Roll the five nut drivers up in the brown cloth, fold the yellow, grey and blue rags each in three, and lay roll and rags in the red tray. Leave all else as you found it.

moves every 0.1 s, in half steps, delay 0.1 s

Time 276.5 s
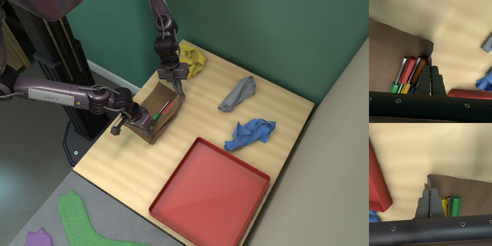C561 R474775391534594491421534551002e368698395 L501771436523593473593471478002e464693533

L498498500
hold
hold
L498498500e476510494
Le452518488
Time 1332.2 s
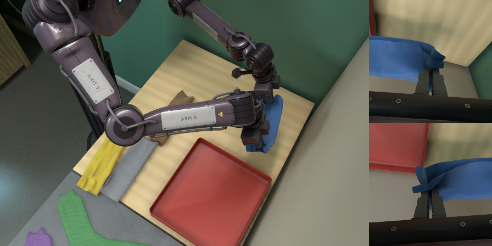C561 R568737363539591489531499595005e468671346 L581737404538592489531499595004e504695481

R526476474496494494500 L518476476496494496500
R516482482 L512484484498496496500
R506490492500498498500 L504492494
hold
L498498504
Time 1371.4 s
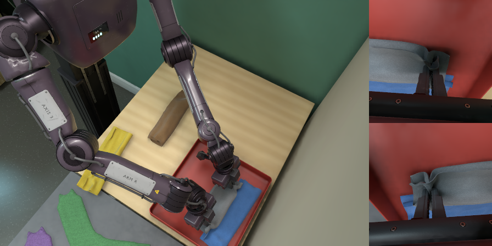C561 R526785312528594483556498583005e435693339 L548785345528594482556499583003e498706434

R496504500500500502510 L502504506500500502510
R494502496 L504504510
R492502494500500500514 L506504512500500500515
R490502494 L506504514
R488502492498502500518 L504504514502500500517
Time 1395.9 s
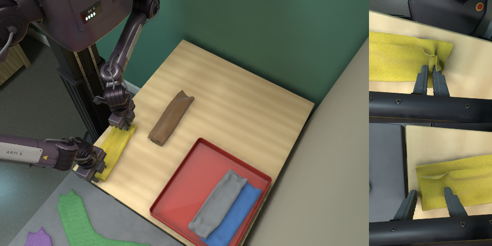C561 R429787356508600502540495592048e366669335 L450786404505600498540500592009e470703486

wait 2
R500500502
R500502502
R500504502
R500504502
R500504504
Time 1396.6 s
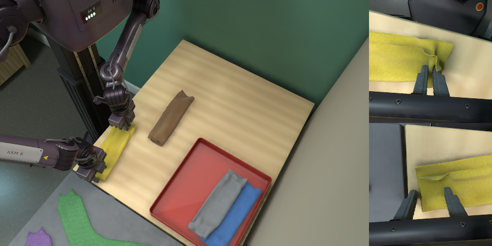C561 R429788356508600502540496592048e366670336 L450786404505600498540500592009e470703486

R500504504
R500504504500500500496
R502504506
R502504508502500500495
hold
R504504510500500498500
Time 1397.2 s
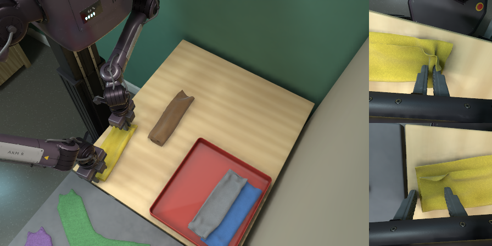C561 R429788356507600502540496592044e366670336 L450786404505600498540500592009e470703486

R504504512500500498495
R504504512
R502504508500500500495
R502504508
R502504506500500500496
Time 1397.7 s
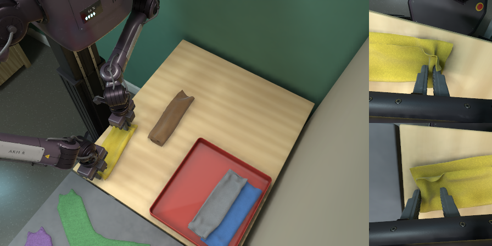C561 R430788358508600502539495592033e366671336 L450786404505600498540500592009e470703486

R502506508
R500506506500502500496
R502504508
R500504506498500500497
R502506508498500500495
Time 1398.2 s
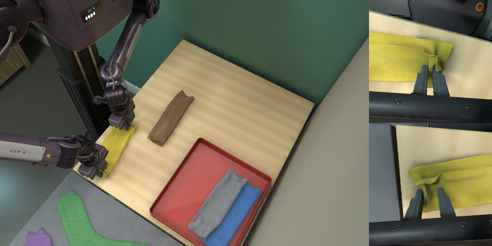C561 R430788359508600502540495592022e367671336 L450786404505600498540500592009e470703486

R502506506498500500496
R500506506500500500495
R500506506
R500504508500500500495
R502506510
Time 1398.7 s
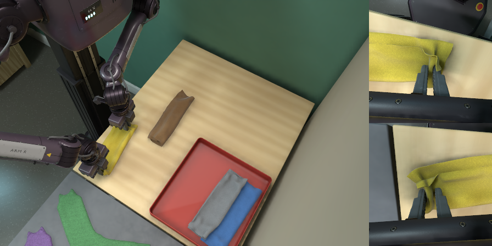C561 R431788360508600502540495592012e367672337 L450786404505600498540500592009e470703486

R502506512498500500497
R502506514
R502506512500500500497
hold
R500504506
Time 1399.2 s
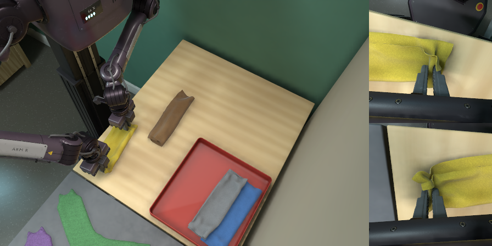C561 R432788361508600501540496592006e367673337 L450786404505600498540500592009e470703486

hold
R500506504
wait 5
R500504504
R500502504 L498498502
R500498506 L498496502
R500494506500500500505 L500494502
R500490504500500500505 L500492502
R500486502 L500490500
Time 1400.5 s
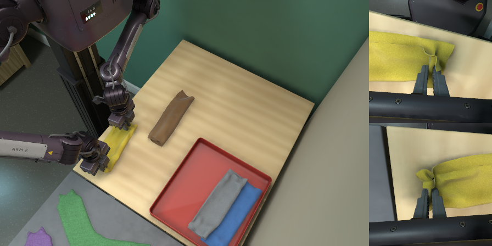C561 R431787362508600502540495592005e367672337 L450785404505600498540500592009e470703486

R500482502 L500488500
R500480502498500500500 L498486502
R500478500 L500482502
R502476502496500500500 L502478500
R502472500496502502500 L502476500498500500500
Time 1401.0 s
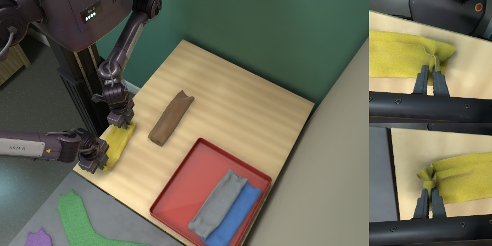C561 R431783362508600501540496592005e366670336 L449782404505600498540500592009e472703486

R502468500496502502500 L502472500
R504468500496500502500 L504470500
R504470500496500502500 L504470498500500498500
R504474500 L502476500
R502482502498500500500 L502484502
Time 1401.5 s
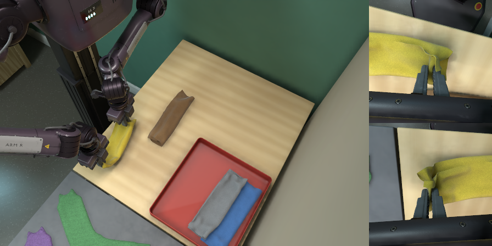C561 R432774361506600497541500591005e365668335 L450774403505600497540501591009e477703485

R500490502 L500490502
hold
hold
L500500502498500500500
hold
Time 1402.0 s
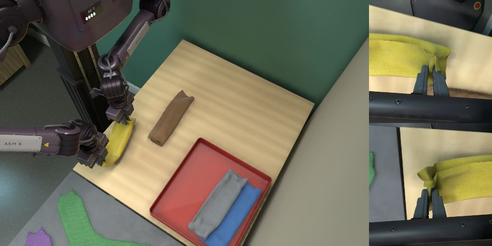C561 R433772361506600497541501591005e365667334 L451772403505600497540501592009e479703484

hold
hold
R508494498 L510494498
R516488494498502498500 L520488492500502498500
R528480488 L532480484498504496500
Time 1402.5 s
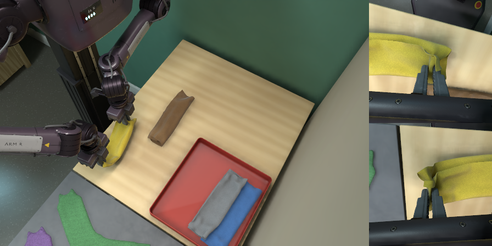C561 R434771360507600496541501591005e365667334 L452771402506600496541501591009e479703485

R538474482498504498500 L542476478498504496500
R542472478498504496500 L550474476498504496500
R546472478498504496500 L552472474498504496500
R548474476496504496500 L554474474498504496500
R546478478496504496500 L554478474498504496500
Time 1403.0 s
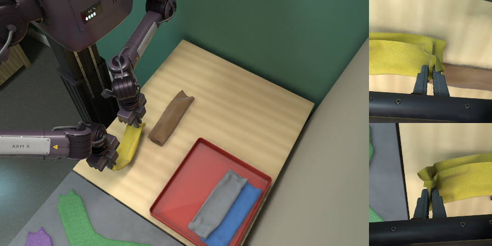C561 R445764355510599494544501590005e369669333 L465764395509599494544501590009e484703482

R548482478498506496500 L554482474498504494500
R548486476498506496500e534514494 L554486472496504494500
R548490474498504496500 L556492472496504494500
R550494476496504496500 L554496472498504496500
R550498476496504496500 L556496472498504496500
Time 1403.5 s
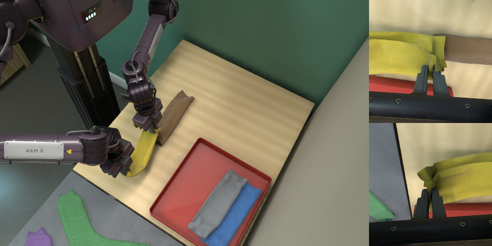C561 R458761347513599492548501588005e377674332 L480761387514599492547501588009e486703479

R550498474496504494500 L556498472496504494500
R550498476498504494500 L558498473496504494500
R552498476498504494500 L558498473498504494500
R552498474498504494500 L558498471498504494500
R552498472496504494500 L558500471496504494500
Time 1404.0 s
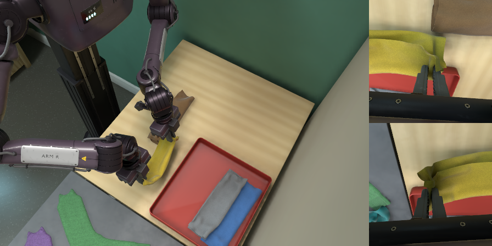C561 R471761341517598489551500586005e386678333 L494761380517598489551500586009e485703474

R552498474496504494500 L556500472496504494500
R552498476496504494500 L556498472496504494500
R550498474498504494500 L556496470496504494500
R550498474498504496500 L556498472498504494500
R550502474498504496500 L554502472498504496500
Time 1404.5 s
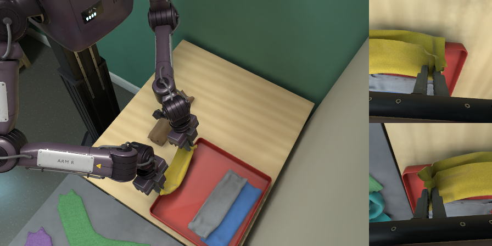C561 R487761332522597486554499584005e395681334 L512761370523596486554500584009e486703467

R550508474498502496500 L554508472
R548516474498502496500e546500500 L552516472498502496500
R546522476498502496500e548498502 L550524472
R544526476e546502506 L546526474498502496500
R540526478498502498500e546504508 L542526478
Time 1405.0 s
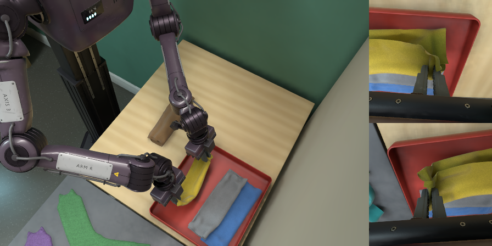C561 R501766325525596485556499583005e406682334 L527766362525596485556499583009e488701457

R530520484498502498500 L532522484498502498500
R520512492 L522512488
R510504496 L510504498
L502500502
hold
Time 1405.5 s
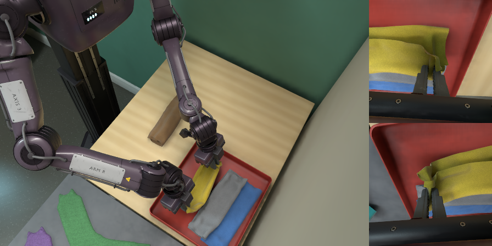C561 R507770321526595484557499582005e414682336 L533770358526595484557499582009e489699451

hold
hold
hold
hold
R502500502 L502498502
R504500502498500498500 L504498500
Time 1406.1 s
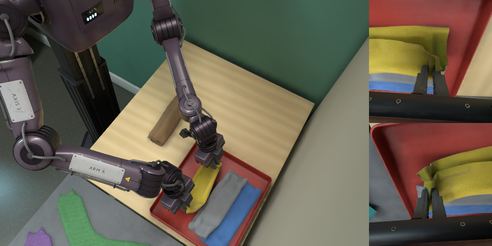C561 R507770321526595484557499582005e414682336 L533770358526595483557499582009e489699451

R506500500 L506500498498500498500
R506502498498502498500 L510502496
R508504496498502496500 L512502494498500498500
R510504496 L512502494498500498500
R510504496498500498500 L512504494498500496500
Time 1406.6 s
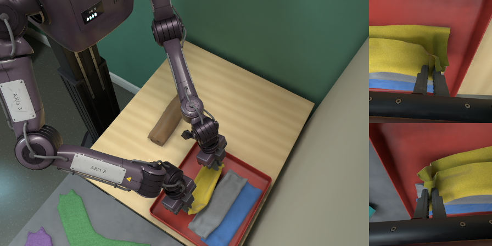C561 R509771320527595482557499582005e415682336 L536771356527595482557499582009e490698449

R510502496498500498500 L512504496
R508504496498500496500 L512502496498500498500
R508504496 L512502494498500498500
R508506496498500498500 L512504494498500498500
R510506496 L510506496
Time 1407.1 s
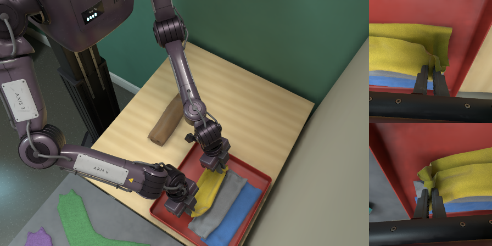C561 R512773318530594481557498582005e417682337 L539772354530594481557499582009e492697447

R508506496 L510504496
R508506498 L512504494
R508508496 L512506496
R508506496 L510506496
R508506496 L510506496
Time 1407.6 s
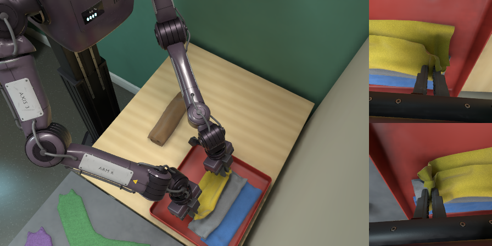C561 R514776316530593481557499582005e421682338 L542774352530593481557499582009e493695443

R506506496 L508506496
R504504498 L506504498
R502502502 L504502500
R500500502
hold
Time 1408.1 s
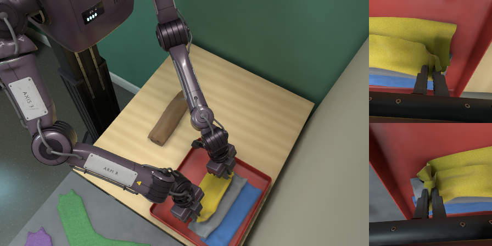C561 R516778315530593481557499582005e424682339 L545776351530593481557499582009e494693440

hold
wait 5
R498500504 L498500504
R498502502 L496504506
R498504502500500498500 L494506508500500498500
R498506502 L492508508
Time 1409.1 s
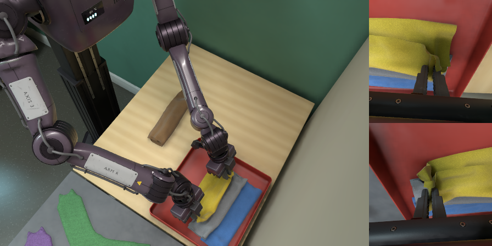C561 R516778315530593481557498582005e424682340 L544777351530593481557499582009e494693440

R496510502 L492512510
R498510504 L490512510
R498510504 L490510508
R498508504 L490510508
R498508504 L488510510
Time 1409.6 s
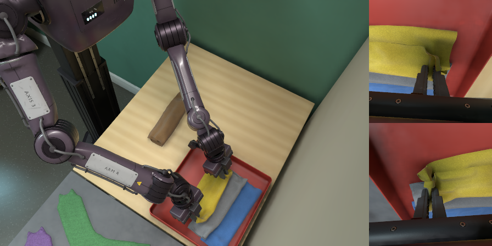C561 R516781315531593481557498582005e425683341 L542781353531593481557498582009e493694441

R498506504 L490508510
R498504504 L492506508
R496504502 L494504506
hold
hold
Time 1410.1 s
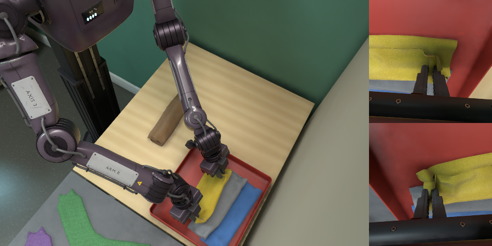C561 R515783315531593481557498582005e425684342 L540783354531593481557498582009e492695442

hold
R500498502 L498500504
R500500502 L496502506
R500500504 L496504506
R500500504 L498502504
R500500504500500502500 L498502504
R500500502 L496502504
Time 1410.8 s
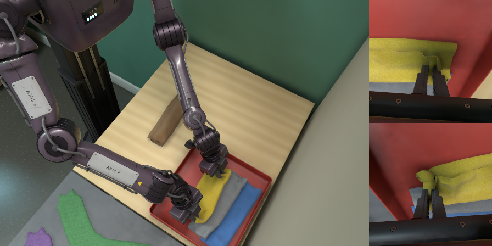C561 R515784315531593481557498582005e426684342 L539784354531593481557498582009e492695442

hold
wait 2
L500498504
hold
R498500502 L500500504
R498502502
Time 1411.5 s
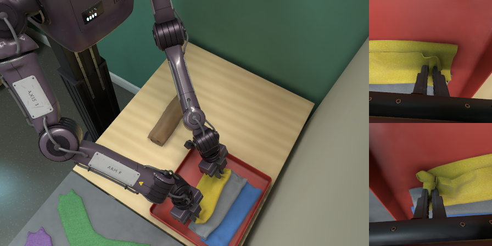C561 R516784315530593481557498582005e427684342 L539784354531593481557498582009e491695442

R498502504 L500500502
R498502504 L500502502
R498502502
R498500500498500500510 L498500504500500502505
R496500498498500500509 L500500504
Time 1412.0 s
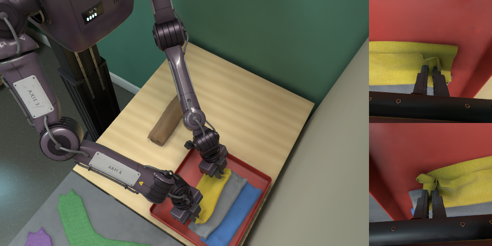C561 R515785316530593481557498582005e427684343 L539785355531593481557498582009e491695441

R494500496500500500513 L502500506500500500509
R494500496 L502498508
R496498498500500500508 L502500508500500500513
R494500498 L502498506
R496500498500500500504 L502494506500500500504
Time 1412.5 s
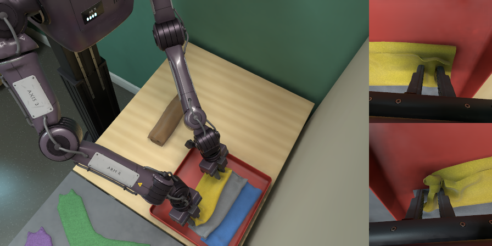C561 R515785314530593481557499582023e427684342 L539786355530593481557498582022e492695442

R496500498 L502498508
R496500498500500500505 L502500506500500500504
R494500498 L502502506
R494502498500500500504 L502502506500500500504
R496502498 L502504506
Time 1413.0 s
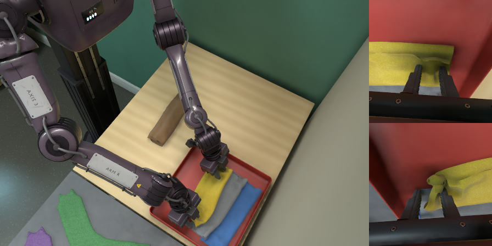C561 R514786313530593481557498582033e426683342 L540786356530593481557498582029e492695442

R496500498498500500505 L502504506500500500504
R496502498 L504504508
R496502498500500502504 L504504510500500500504
R494502498500500502500
R496502500 L502502508
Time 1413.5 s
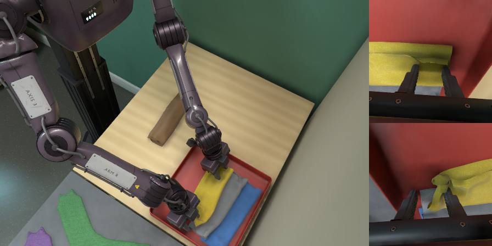C561 R513786312530593481557498582046e426683342 L541786357530593481557499582040e492695443

hold
R496500500
R496502500
hold
hold
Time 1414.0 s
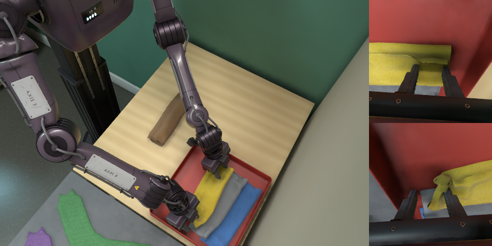C561 R513786311531593481557498582046e426683341 L541786357530593481557499582040e492696444

R498498502
R496496502
R496494502
R496492502498500502495
R496494502
R496496502
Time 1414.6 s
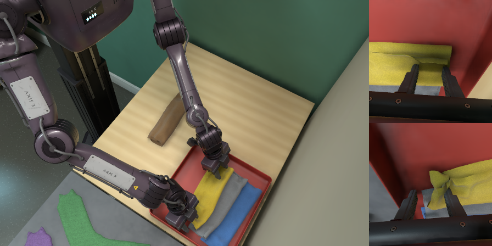C561 R512785311530593480557499582046e425683341 L541786357530593481557498582040e492696444

R494498500
R492498496
R492498496500500500495
R492498496
R492498496500500500495
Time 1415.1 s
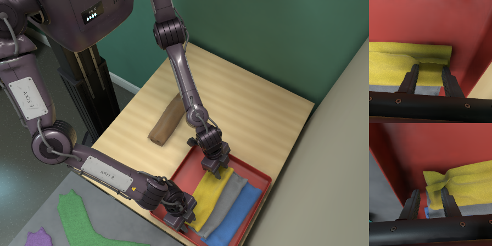C561 R510785310529594480557499582036e423683340 L541786357530593481557498582040e492696444

R492498496
R494498498500500500495
hold
R498498502500500500495
R498498502
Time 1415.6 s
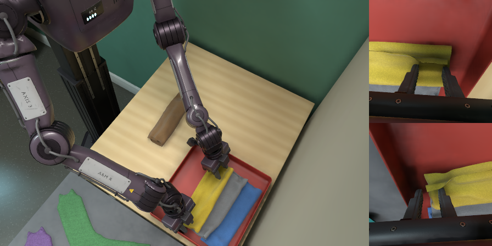C561 R509785309530594481557499582022e422683340 L541786357530593481557499582040e492696444

R498498502500500500495
hold
R498498502500500500497
hold
R500498502
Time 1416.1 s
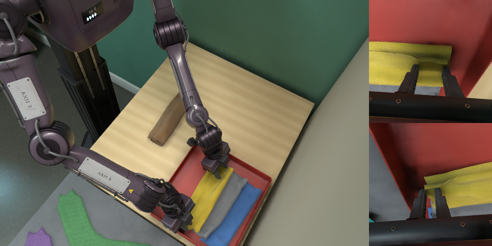C561 R509785309530594481557499582014e422683339 L541786357530593481557499582040e492696444

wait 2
R500498504
R500496506
R500496508
R498496510498500498500
R496496510
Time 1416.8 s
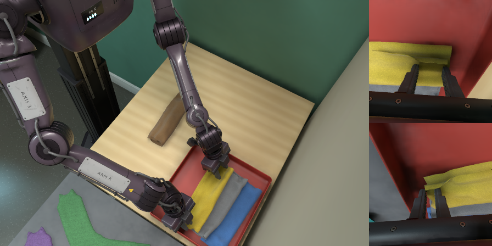C561 R509784310530593481557499582014e422683339 L541786357530593481557498582040e492696444

R494498510
R494498510
R492498512
R492498512
R492500510
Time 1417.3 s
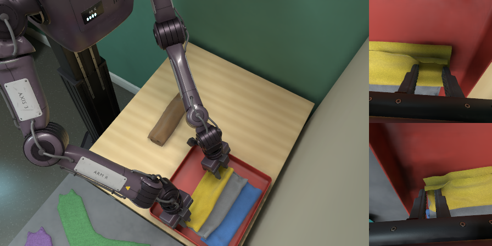C561 R507784312530593480557499582014e418684339 L541786357530593481557498582040e492696444

R492500508
R494500506
R498500504
R498504504
R498504504
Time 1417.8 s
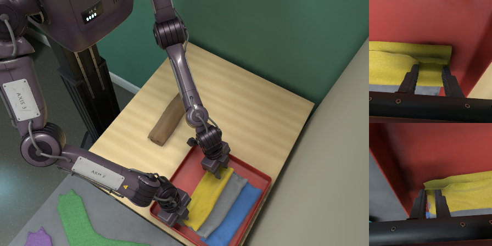C561 R506785313531593480557499582014e417685339 L541786357530593481557498582040e492696444

R498502504
hold
hold
R500502502
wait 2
L500498504
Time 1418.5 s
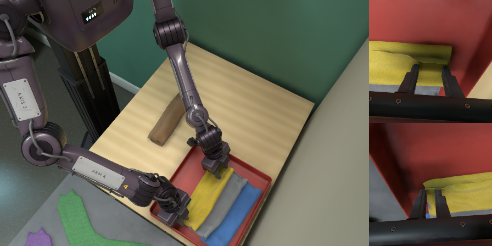C561 R506786313531593480557499582014e417685339 L541785357530593481557498582040e492696444

hold
L498494506
L496490504
L496492504
L496494504
L494498506
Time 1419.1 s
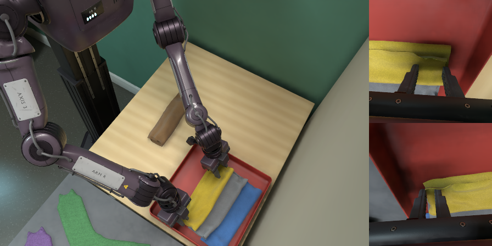C561 R506786313531593480557499582014e417685339 L540784358530593481557498582041e491696445

L492498506
L490498506
L488498508
L488500510
L488500508
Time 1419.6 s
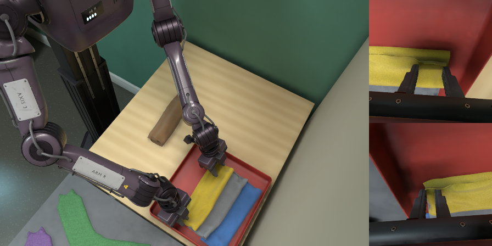C561 R506786313531593480557499582014e417685339 L538784359530593481557498582041e490698447

L490500508
L492500508
L494500506
L494500504
L496504504
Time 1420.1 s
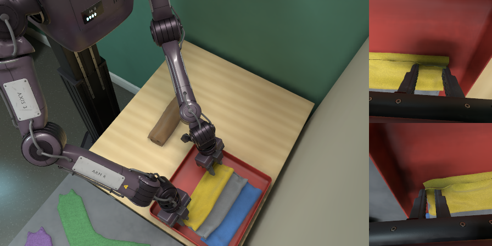C561 R506786313531593480557499582014e417685339 L536785361530593481557498582041e489699449

L498506504
L498506504
L498504504
L498504504
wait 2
R498494502 L498496504
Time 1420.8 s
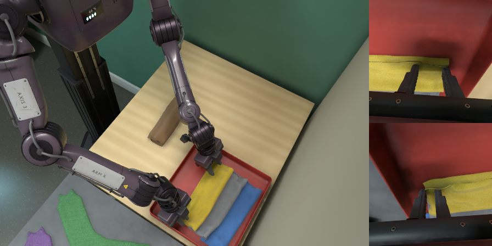C561 R506786313531593480557499582014e417685339 L535786361530593481557499582041e489699449

R500484502 L498488504
R502472502 L500476504
R502464504500500500503 L500466504
R500460506500498500500 L500460506500502500500
R498460508500496500509 L500458508502506500505
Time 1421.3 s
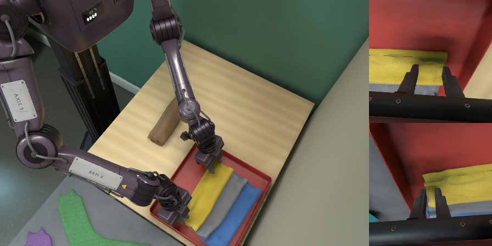C561 R506780313530593480557499582014e414684338 L535780361530593481557498582041e488700452

R498460514500492500500 L498462512502508500500
R496462518500490500505 L496464516502508500508
R494466522500490500500 L496466518502508500500
R492470524500492500500 L496470522502508500504
R494476522500494500500 L494476518502506500500
